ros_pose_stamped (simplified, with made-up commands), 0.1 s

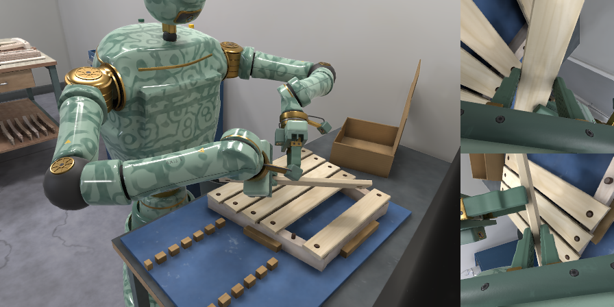R 504 -36 181, -14 74 -65, 46 -54 -71, 11. L 530 16 176, 46 -54 -71, 46 -53 71, 49. Base. Camera 867 -571 605, -59 64 -49, 72 69 2
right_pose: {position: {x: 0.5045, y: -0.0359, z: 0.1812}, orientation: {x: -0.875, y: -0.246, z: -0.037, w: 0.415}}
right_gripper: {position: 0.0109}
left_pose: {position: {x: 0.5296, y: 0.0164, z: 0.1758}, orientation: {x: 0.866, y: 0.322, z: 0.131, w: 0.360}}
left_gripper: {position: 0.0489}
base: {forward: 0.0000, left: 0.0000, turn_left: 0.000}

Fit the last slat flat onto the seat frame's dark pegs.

right_pose: {position: {x: 0.5051, y: -0.0359, z: 0.1817}, orientation: {x: -0.876, y: -0.245, z: -0.037, w: 0.415}}
right_gripper: {position: 0.0239}
left_pose: {position: {x: 0.5293, y: 0.0165, z: 0.1760}, orientation: {x: 0.866, y: 0.321, z: 0.131, w: 0.360}}
left_gripper: {position: 0.0379}
base: {forward: 0.0001, left: 0.0001, turn_left: 0.000}
